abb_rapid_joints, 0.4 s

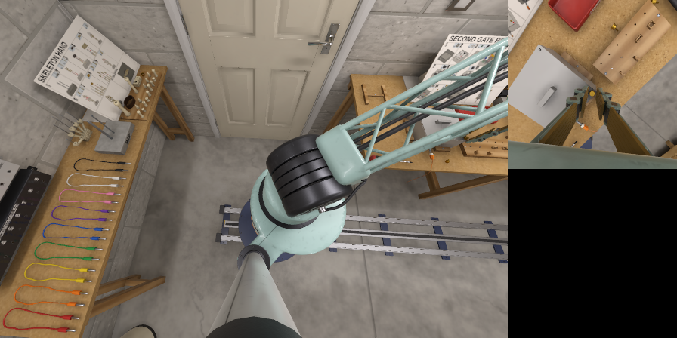R joints 115 56 82 0 42 170, -360 -823 920, 0 0 -100, -96 26 0, 21. Torso joints 224. Base. Head -45 69. Camera 19 171 1627, 26 -26 -93, -71 -71 0
MoveAbsJ [115.4,56.0,82.2,0.1,41.8,169.9], vmax, fine, tool0;
g_MoveTo 21.3;
Set_torso [224.3];
Set_base [0.0,0.0,0.0];
Set_head [-45.1,68.7];

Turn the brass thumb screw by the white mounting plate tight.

MoveAbsJ [115.4,56.1,82.2,0.1,41.8,160.1], vmax, fine, tool0;
g_MoveTo 20.4;
